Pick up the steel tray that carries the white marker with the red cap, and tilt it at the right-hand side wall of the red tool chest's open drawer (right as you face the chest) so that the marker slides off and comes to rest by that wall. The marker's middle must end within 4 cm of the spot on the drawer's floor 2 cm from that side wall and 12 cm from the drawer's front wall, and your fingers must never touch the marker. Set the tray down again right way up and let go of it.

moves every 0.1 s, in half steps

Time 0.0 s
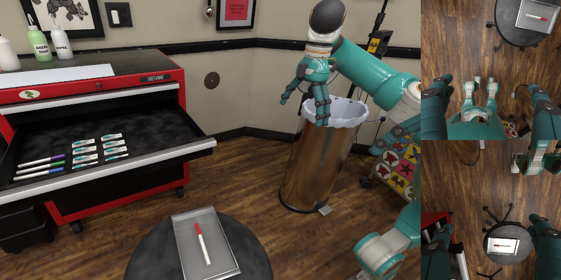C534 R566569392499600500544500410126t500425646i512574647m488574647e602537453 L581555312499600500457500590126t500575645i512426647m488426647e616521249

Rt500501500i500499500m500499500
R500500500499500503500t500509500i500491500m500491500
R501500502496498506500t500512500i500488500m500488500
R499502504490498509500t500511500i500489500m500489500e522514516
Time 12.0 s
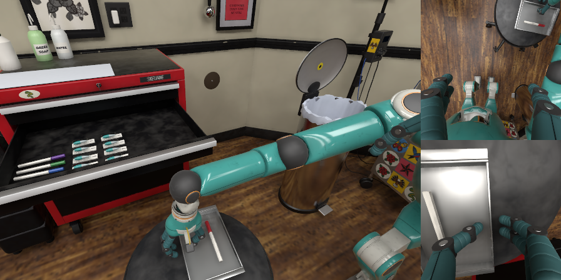C534 R482646335492600498405491470025t500479645i512521647m488521647e554590369 L581555312499600500457500590126t500575645i512426647m488426647e616521249

R500514500t500512496i500489497m500489497
Rt500521492i500483494m500483494
Rt500520492i500484494m500484494
Rt500512495i500490496m500490496
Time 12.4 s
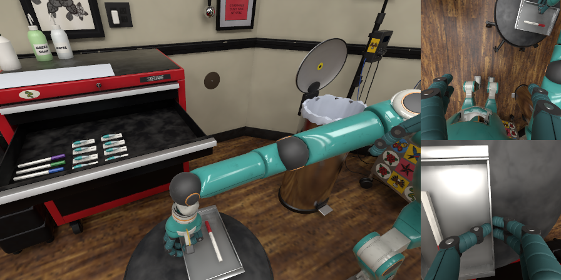C534 R482648335492600498405491470000t500493640i512509643m488509643e555590368 L581555312499600500457500590126t500575645i512426647m488426647e616521249

R500502500t500486506i500510504m500510504
Rt500484507i500512504m500511504
R500506500t500482507i500513504m500512504
R501514502t500483506i500504501m500504501
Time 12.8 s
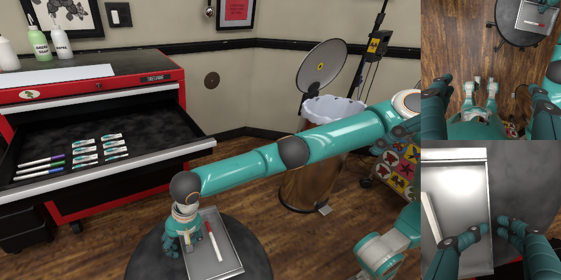C534 R482647334491600497405490470015t500487643i512520647m488519647e555590368 L582555312499600500457500590126t500575645i512426647m488426647e616521249

Rt500496504i500495500m500495500
Rt500499503
Rt500501502i500494500m500494500
Rt500502502i500494500m500494500
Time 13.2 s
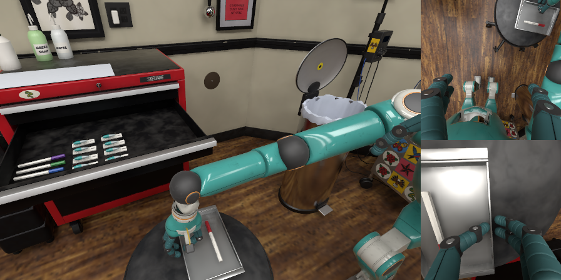C534 R482647334492600497405491470007t500490644i512514647m488513647e554590368 L582555312499600500457500590126t500575645i512426647m488426647e616521249

Ri500494500m500494500
Rt500502502i500494500m500494500
Rt500503501i500494499m500494499
Rt500499501i500498499m500498499
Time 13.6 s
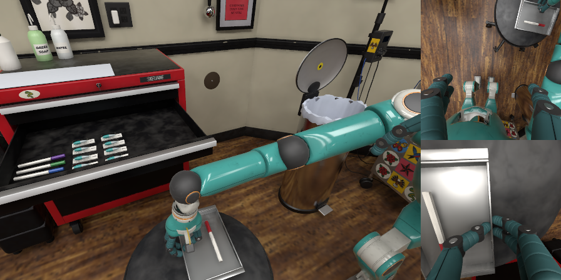C534 R482646335492600497405491470000t500492645i512509647m488509648e554590368 L582555312499600500457500590126t500575645i512426647m488426647e616521249

Rt500508496i500491496m500491496
Rt500517491i500484492m500484492
Rt500523486i500480489m500479489
Rt500521488i500481490
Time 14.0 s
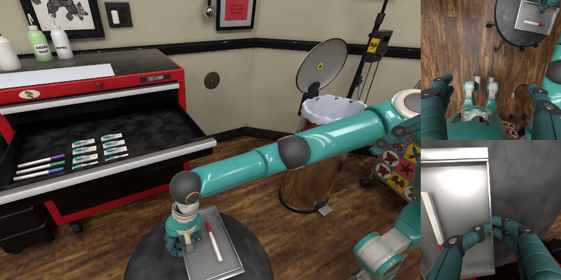C534 R482647335492600497405491470000t500494643i512507646m488508646e554590368 L582555312499600500457500590126t500575645i512426647m488426647e616521249

hold
hold
R501510502501500502500
R503504501499500504500
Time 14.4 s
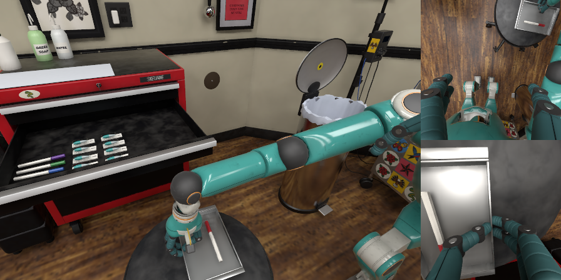C534 R482647335490599497405490470000t500494643i512507646m488508646e555591369 L582555312499600500457500590126t500575645i512426647m488426647e616521249

R507492502498500507500
R511478503497500509500
R511464503494500513500
R511460503494500514500
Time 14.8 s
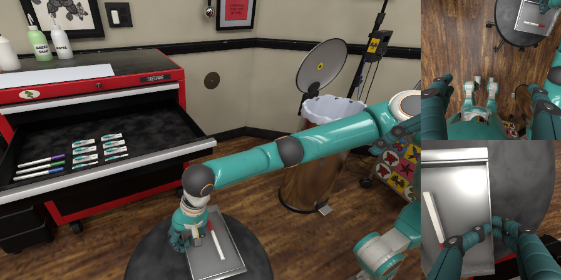C534 R484641335482598494406481471000t500493643i512507646m488507646e556596378 L581555312499600500457500590126t500575645i512426647m488426647e616521249

R511462503496500514500
R511468503497500511500
R507476502496500508500
R504484501497500505500e501496516
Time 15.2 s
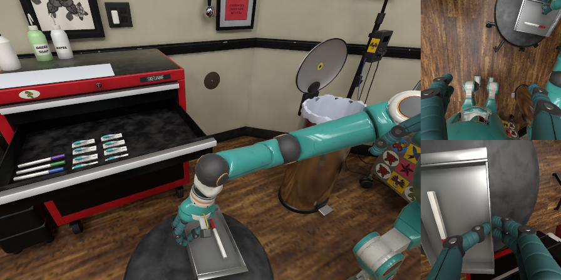C534 R486635336473596492408472471000t500493644i512507646m488507646e557599385 L581555312499600500457500590126t500575645i512426647m488426647e616521249

R502492499
hold
hold
hold
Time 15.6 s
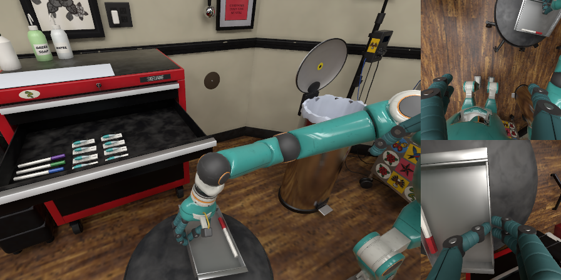C534 R486635336473596492409472471000t500493644i512507646m488507646e557599387 L581555312499600500457500590126t500575645i512426647m488426647e616521249

R504494501499500503500
R509488503497500509500
R519480507493500519500
R528472508491500526500
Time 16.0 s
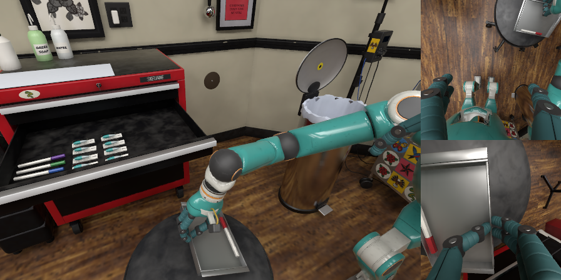C534 R489631337462592488412461473000t500493644i512507646m488507646e559601392 L581555312499600500457500590126t500575645i512426647m488426647e616521249

R532466509488500529500
R532464509489498531500
R528460508489500531500
R523454505490500528500
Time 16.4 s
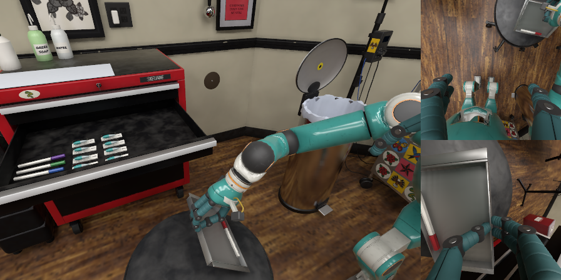C534 R495622339442579482424439477000t500492644i512507646m488507646e566607405 L581555312499600500457500590126t500575645i512426647m488426647e616521249

R514450504493500523500t500522487m500482491
R507448502493500519500
R503460501494500514500
R500474500497500509500t500523486i500483492
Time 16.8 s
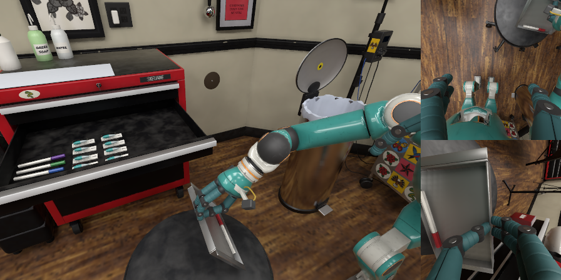C534 R496612339431569478434428480000t500492644i512507646m488507646e568607410 L581555312499600500457500590126t500575645i512426647m488426647e616521249

R500488500
hold
hold
R501490502
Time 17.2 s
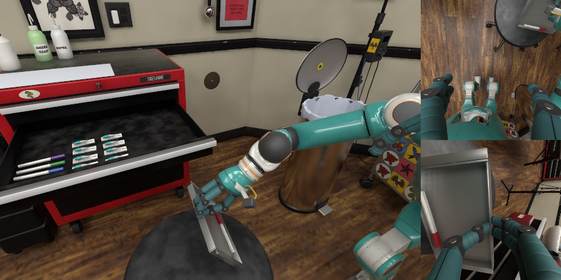C534 R496611339430568478435427480000t500492644i512507646m488507646e568606410 L581555312499600500457500590126t500575645i512426647m488426647e616521249

R500476506
R500458513
R498442520
R498424526
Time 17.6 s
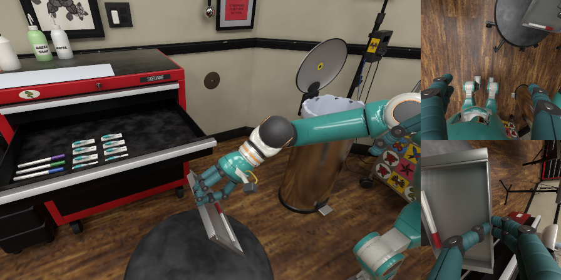C534 R496601342430568478435427480000t500492644i512507646m488507646e566602411 L581555312499600500457500590126t500575645i512426647m488426647e616521249

R497412530
R497402537
R496400541501502497500
R494402546
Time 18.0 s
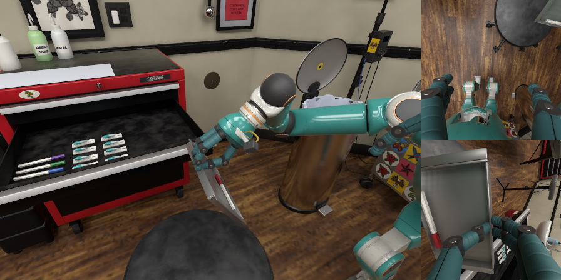C534 R495580351431569479434428480000t500492644i512507646m488507646e561591412 L581555312499600500457500590126t500575645i512426647m488426647e616521249

R492408553
R489420564500498500500
R486434574500494500500
R481452586500492500500
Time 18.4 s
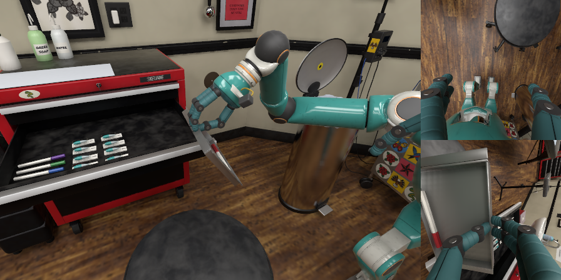C534 R493563366431569476435427478000t500492644i512507646m488507646e561581417 L581555312499600500457500590126t500575645i512426647m488426647e616521249

R478468595500490500500
R475480600499490503500
R470488602498490507500
R466492603497490509500
